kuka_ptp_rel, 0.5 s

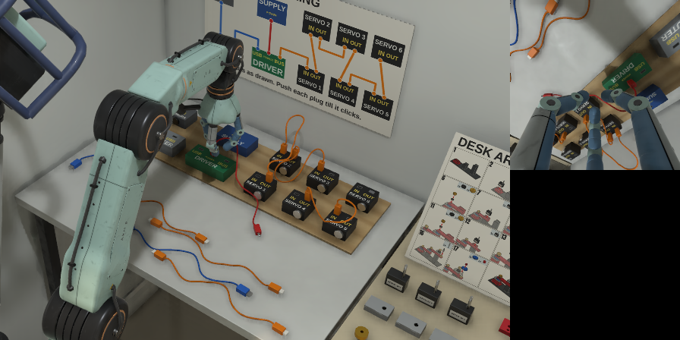R joints -10 8 81 -1 77 -6, 495 77 144, 1 2 -100, 96 27 2, 22, tips 0 -19 147, 17 9 147, -16 9 146. Torso joints 56. Base. Camera -564 -673 1152, 66 40 -64, 56 -83 5

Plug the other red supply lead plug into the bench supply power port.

PTP_REL {A1 3.83, A2 8.58, A3 -8.67, A4 -4.84, A5 15.76, A6 -14.85}
GRIP(22.1)
